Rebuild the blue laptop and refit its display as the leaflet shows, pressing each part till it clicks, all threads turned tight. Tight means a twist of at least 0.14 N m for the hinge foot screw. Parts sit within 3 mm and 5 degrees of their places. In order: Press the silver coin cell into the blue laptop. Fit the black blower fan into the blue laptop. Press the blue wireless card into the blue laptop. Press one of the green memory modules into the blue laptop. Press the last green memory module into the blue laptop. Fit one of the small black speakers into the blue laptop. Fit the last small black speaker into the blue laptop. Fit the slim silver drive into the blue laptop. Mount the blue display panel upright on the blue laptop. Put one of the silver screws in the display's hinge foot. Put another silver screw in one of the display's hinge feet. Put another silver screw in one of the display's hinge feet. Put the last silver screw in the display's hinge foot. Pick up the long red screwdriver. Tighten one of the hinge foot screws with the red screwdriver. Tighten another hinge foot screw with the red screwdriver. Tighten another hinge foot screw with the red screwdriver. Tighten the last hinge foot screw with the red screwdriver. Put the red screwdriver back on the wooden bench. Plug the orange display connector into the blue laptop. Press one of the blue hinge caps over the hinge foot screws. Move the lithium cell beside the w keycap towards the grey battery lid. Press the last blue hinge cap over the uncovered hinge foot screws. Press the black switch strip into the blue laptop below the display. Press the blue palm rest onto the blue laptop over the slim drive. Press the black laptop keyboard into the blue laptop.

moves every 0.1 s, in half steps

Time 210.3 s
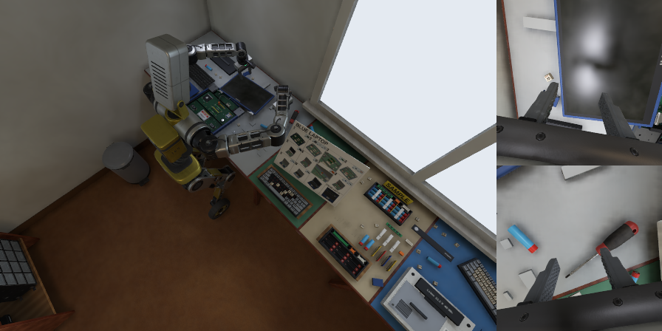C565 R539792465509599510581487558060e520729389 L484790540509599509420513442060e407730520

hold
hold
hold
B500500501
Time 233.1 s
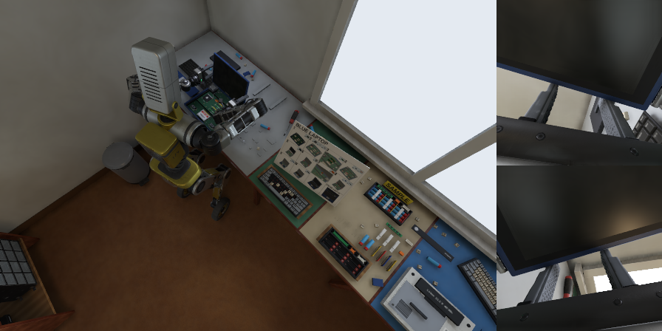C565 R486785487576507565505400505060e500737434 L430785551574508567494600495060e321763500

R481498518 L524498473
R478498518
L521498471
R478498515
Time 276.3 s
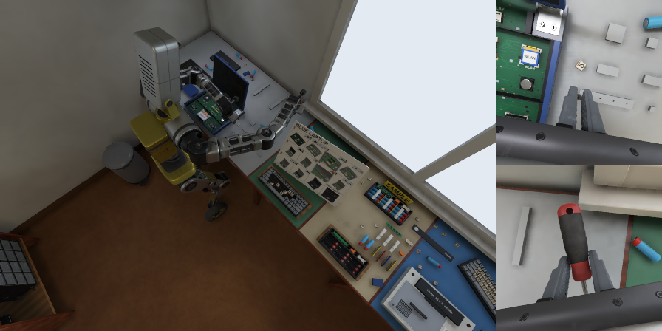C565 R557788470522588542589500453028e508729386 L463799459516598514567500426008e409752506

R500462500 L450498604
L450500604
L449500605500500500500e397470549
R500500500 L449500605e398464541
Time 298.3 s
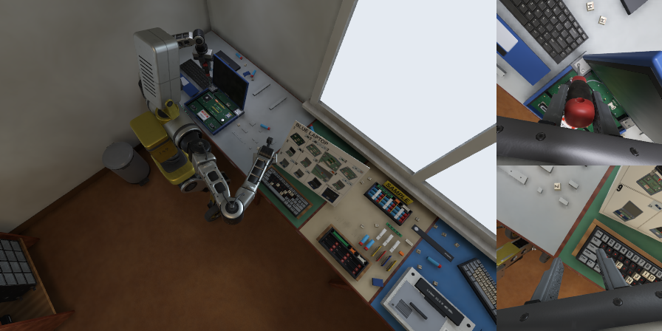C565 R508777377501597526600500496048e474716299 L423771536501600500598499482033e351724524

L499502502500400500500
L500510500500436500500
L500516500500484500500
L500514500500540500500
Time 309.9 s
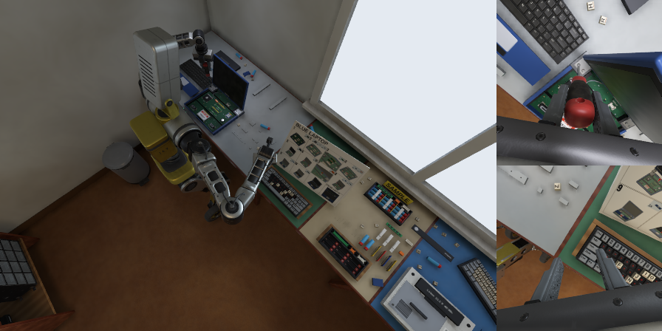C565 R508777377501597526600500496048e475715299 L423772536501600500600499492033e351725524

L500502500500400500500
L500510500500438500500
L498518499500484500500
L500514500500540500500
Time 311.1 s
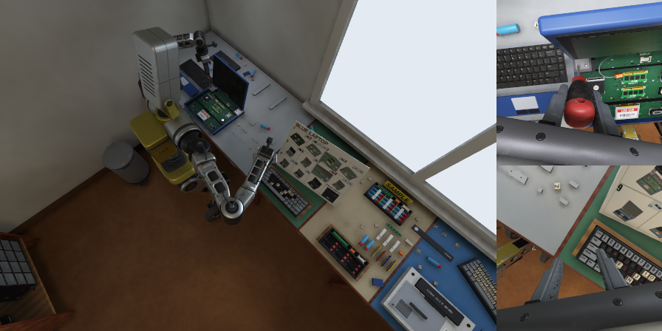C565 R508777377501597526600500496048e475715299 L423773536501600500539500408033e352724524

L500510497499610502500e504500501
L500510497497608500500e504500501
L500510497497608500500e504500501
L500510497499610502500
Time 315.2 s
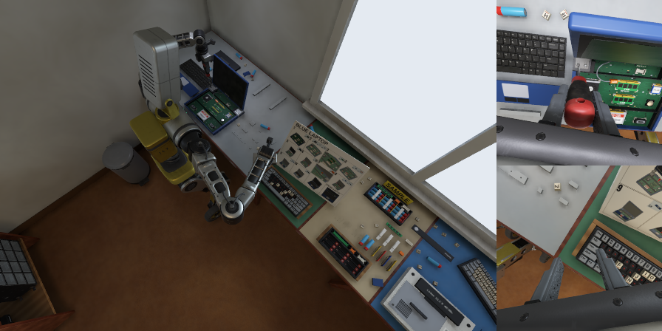C565 R508777377501597526600500496048e475715299 L423772536500600499565499424033e352724524

L499498502501394498500
L500498500501394498500
L500500500500394500500
L500500500500394500500
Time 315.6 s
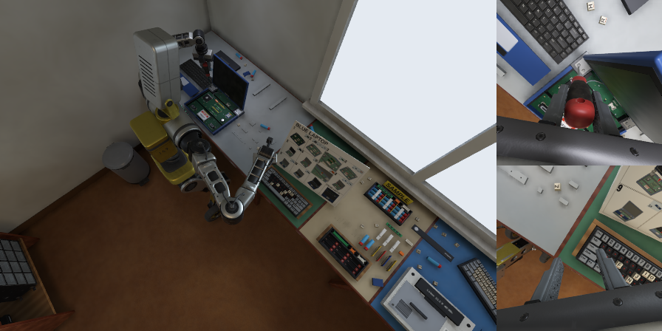C565 R508777377501597526600500496048e474715299 L423771536501600500600499492033e351724524

L500502500500400500500
L498510499500436500500
L500518500500484500500
L500514500500540500500
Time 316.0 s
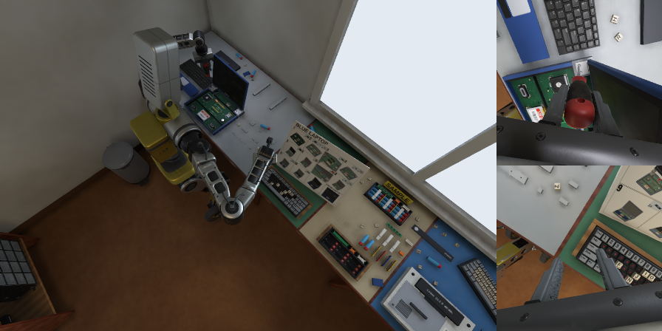C565 R508777377501597526600500496048e474715299 L422773536501600500597499525033e351724524

L502512501500584500500
L502512501500604500500e500498500
L500512500498608499500e500496500
L501512498498608499500e500498500
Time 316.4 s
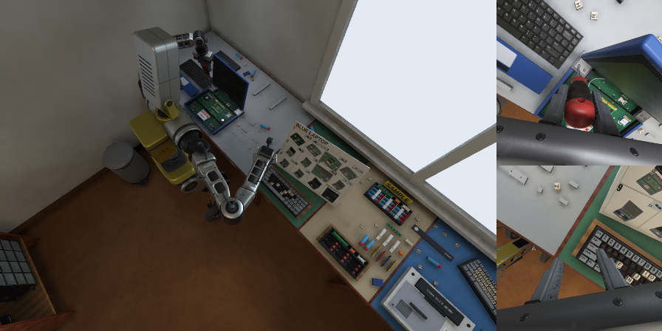C565 R508777377501597526600500496048e475715299 L423773536501600500588499453033e351724524

L501512498497610500500
L501512498497610500500
L500512497497610500500
L498512496497610500500
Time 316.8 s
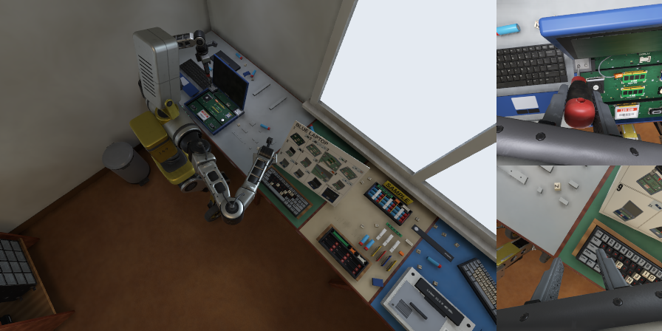C565 R508777377501597526600500496048e475715299 L423773536500600500539499408033e352724524

L498512496499610502500
L500512497499608502500
L500512497499608502500e502494501
L498512499498610503500
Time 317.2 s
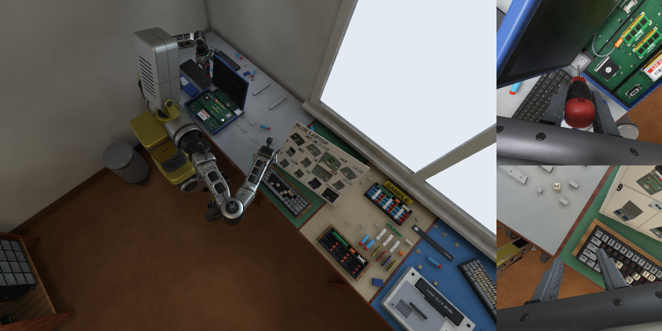C565 R508777377501597526600500496048e475715299 L423773536500600500453500412033e352724524

L497512498498610503500
L496512499499610502500
L496512499499610502500
L496512499499608502500
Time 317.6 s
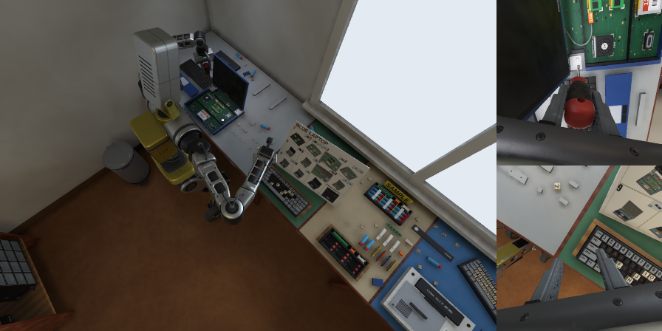C565 R508777377501597526600500496048e474715299 L423773536499600501404499471033e352724524

L497512500499608502500
L497512500499610502500
L497510500499610502500e500496500
L497510500500608503500e500494500
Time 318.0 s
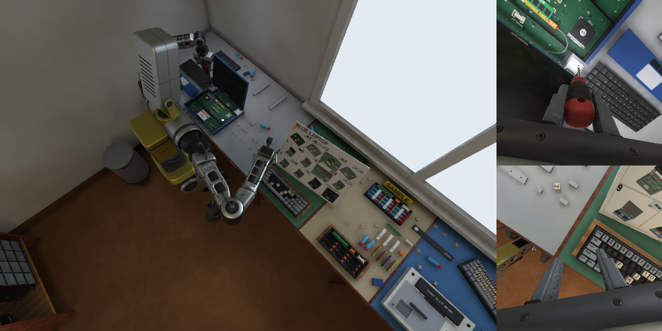C565 R508777377501597526600500496048e474715299 L423773536499600501408499538032e352724524

L497510500500608503500
L498510503499610502500
L498510503499602502500
L499510502500566500500
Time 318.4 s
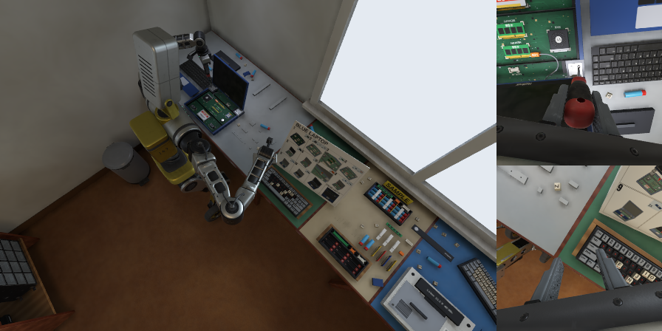C565 R508777377501597526600500496048e475715299 L422773536499600501465498594032e352723524

hold
L499510502500506500500
hold
hold
L498500499
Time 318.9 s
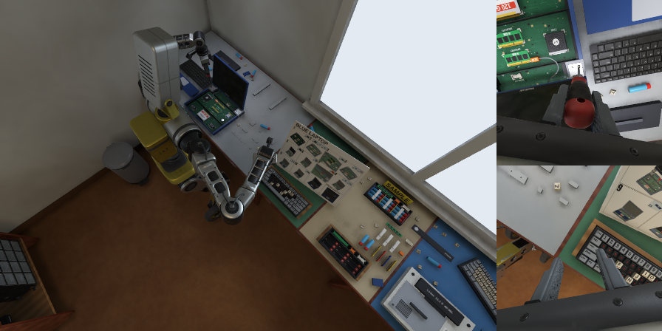C565 R508777377501597526600500496048e475715299 L422773536500600501470499595032e351723524

L498490499500494500500
L500488500500458500500
L501492498500418500500
L501498498500398500500
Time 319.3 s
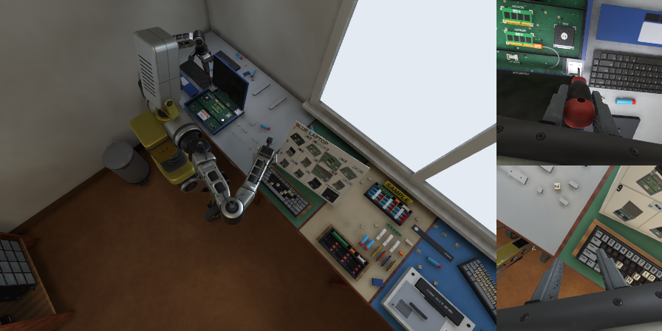C565 R508777377501597526600500496048e475715299 L422771535499600501435499576032e352723524

L500500500500394500500e502494501
L500500500500394500500
L500498500500394500500
L501500498500394500500
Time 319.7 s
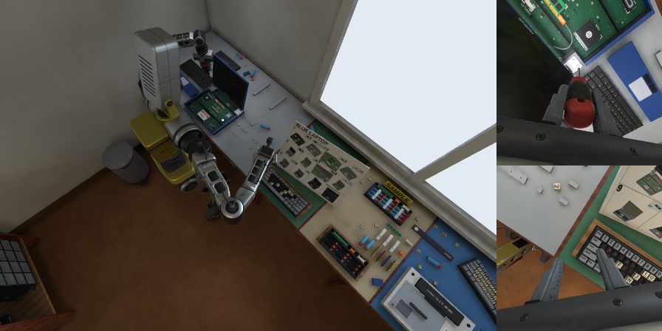C565 R508777377501597526600500496048e474715299 L422771536499600500402499518032e352723524

L500500500500394500500
L502500501500394500500
L502500501500392500500
L501500498500392500500e500498500
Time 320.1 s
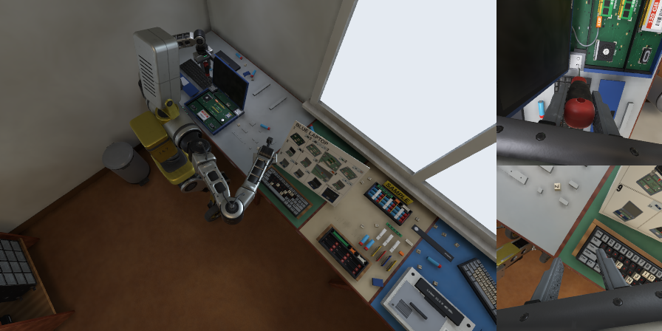C565 R508777377501597526600500496048e474715299 L423771536499600499418499443032e352724524

L500500500500394500500
L500500500500394500500
L502500501500394500500
L502500501500394500500e497496500
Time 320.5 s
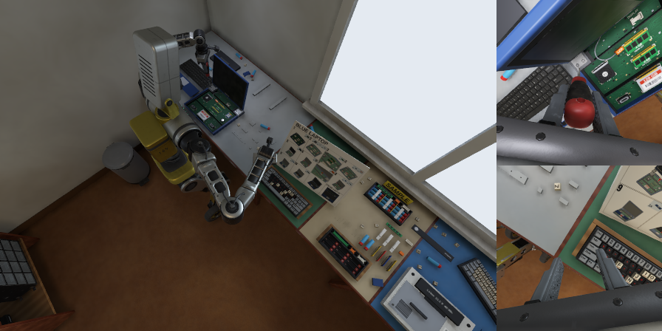C565 R508777377501597526600501496048e475715299 L423771536500600499492499400032e352724524

L499502502500400500500
L499508502500436500500
L500516500500482500500
L500514500500526500500
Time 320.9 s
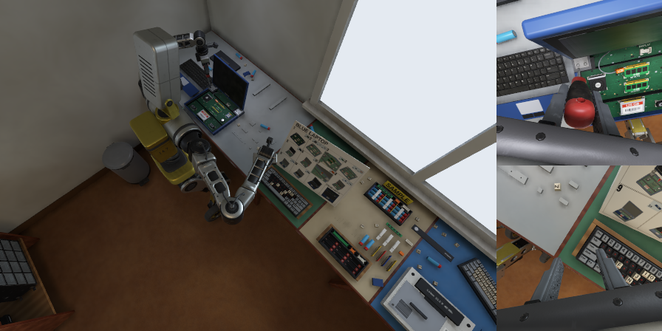C565 R508777377501597526600500496048e475715299 L423773536500600499526499403032e352724524

L501506498500558500500
L501500498500572500500
L500500500500568500500
L500500500500542500500
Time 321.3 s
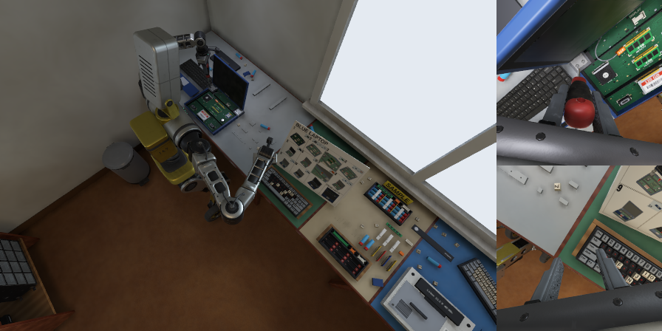C565 R508777377501597526600500496048e474715299 L423774536499600498479498402032e352724524

L500500500501516498500
hold
hold
L500488500
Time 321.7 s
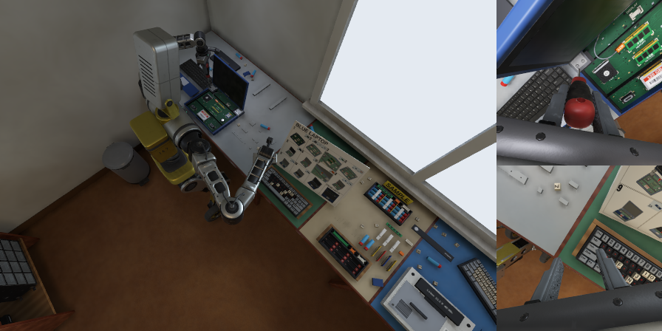C565 R508777377501597526600500496048e474715299 L423774536499600499476499403032e352724524

L500478500500498500500
L500476500500494500500
L500482500500486500500
L503490500500470500500
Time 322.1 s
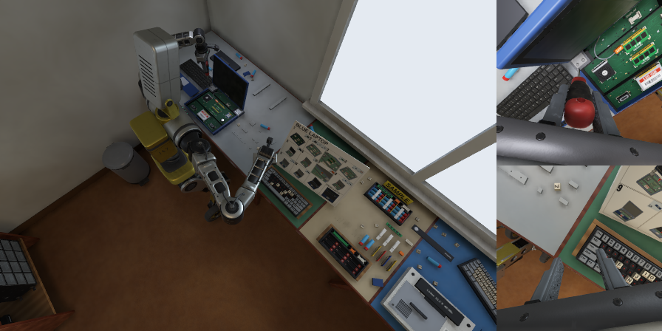C565 R508777377501597526600500496048e475715299 L423769536500600499484499401032e352723524

L503496500500454500500
L503500500500440500500e502492501
L503500500500428500500
L503498500500414500500
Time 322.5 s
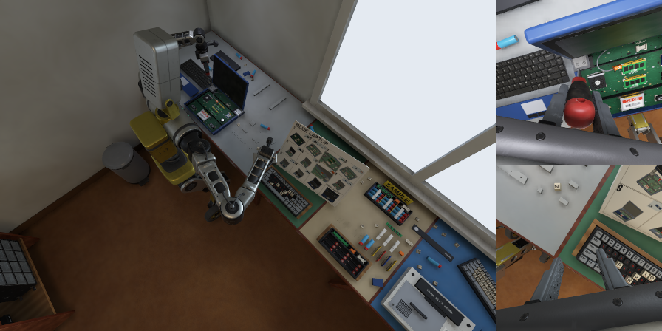C565 R508777377501597526600500496048e475715299 L423769536500600499523499403032e352722524

L503500500500404500500
L504500498500398500500
L504498498500394500500
L504500498500392500500
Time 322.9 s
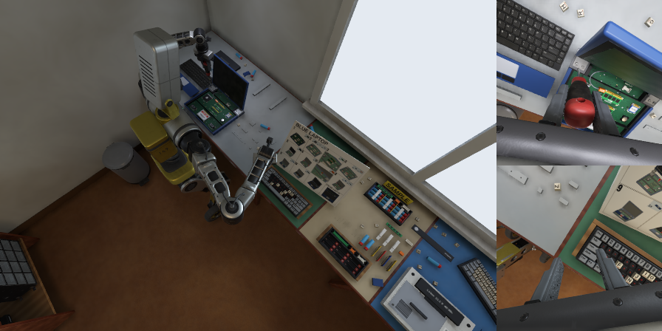C565 R508777377501597526600500496048e474715299 L424769535501600499588499452032e353723524

L506500499500390500500
L506500499501390498500e502492501
L503498500501392498500
L503498500500396500500
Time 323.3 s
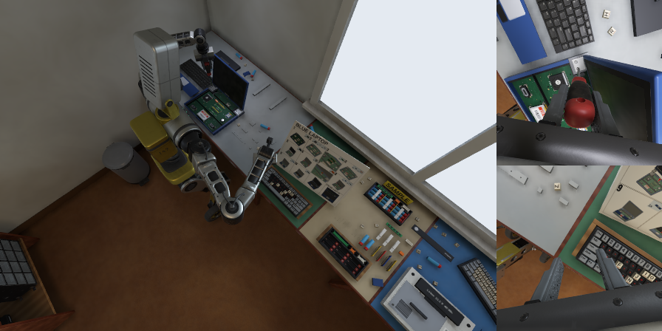C565 R508777377501597526600500496048e474716299 L425769535501600501595498530032e353722524

L503500500500400500500
L503500500500408500500
L503498500500418500500
L503498500500430500500
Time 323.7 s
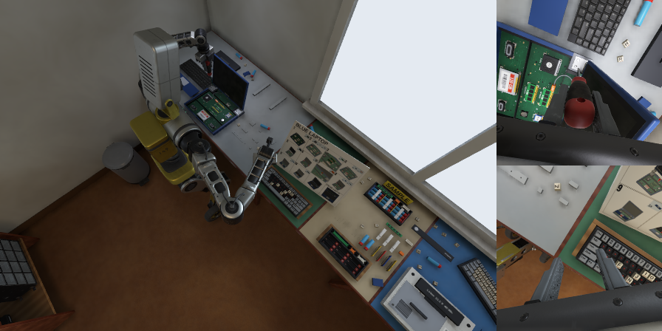C565 R508777377501597526600500496048e474716299 L426769535500600501558499581032e354723525

L503500500500440500500
L501500498501452498500
L501500498501462498500
L500500500500478500500
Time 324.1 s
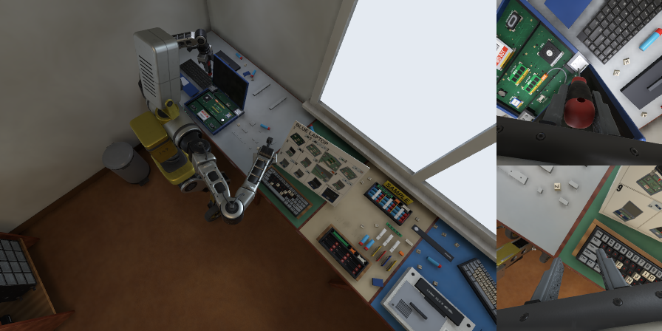C565 R508777377501597526600500496048e474716299 L426769535501600502529498596032e355724525

hold
hold
L500498500500500500500
L500500500500498500500
L493502502500494500500
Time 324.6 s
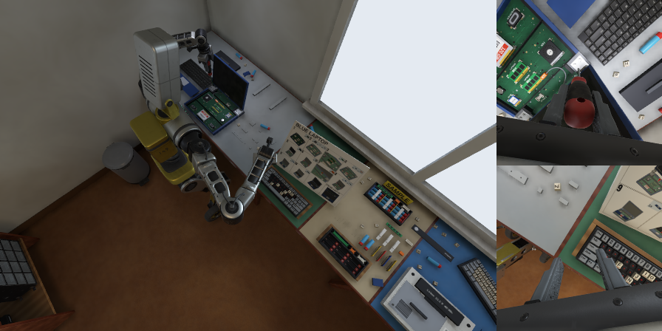C565 R508777377501597526600500496048e474716299 L426769535500600501527498596032e355724525

L486506504500488503500
L482508506500484503500
L483508505499484504500
L489504504
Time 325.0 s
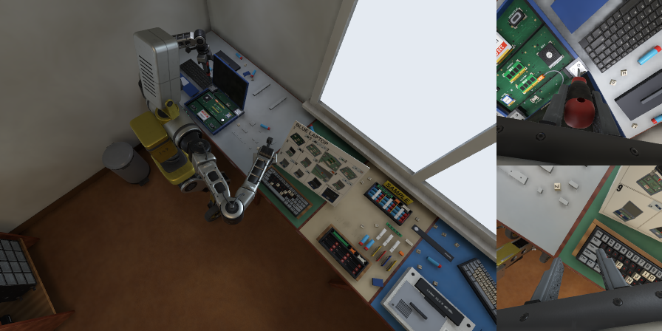C565 R508777377501597526600500496048e474716299 L423771536498600501517499599032e353724524

hold
L500504500
L501510498
L501514498
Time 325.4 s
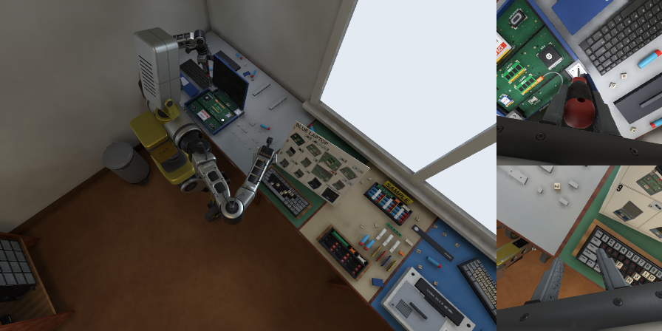C565 R508777377501597526600500496048e474716299 L422771536498600501516499599032e353724524

L500512500500504500500
L500506500500526500500
L500502500500550500500e493492499
L500502500500562500500
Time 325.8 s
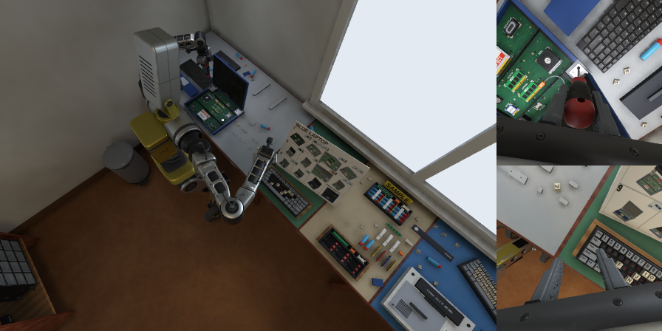C565 R508777377501597526600500496048e474715299 L422773536498600501528499596032e352724524

L499502502498560499500
L500502500498538499500
L500502500
hold
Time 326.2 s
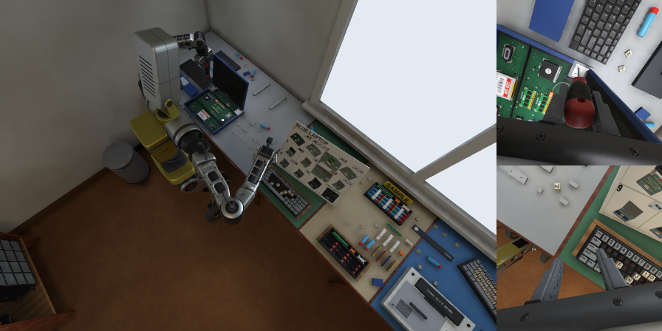C565 R508777377501597526600500496048e474715299 L422773536499600502559499580032e352724524

hold
L500504500500542500500
L502506501500580500500
L502506501500562500500
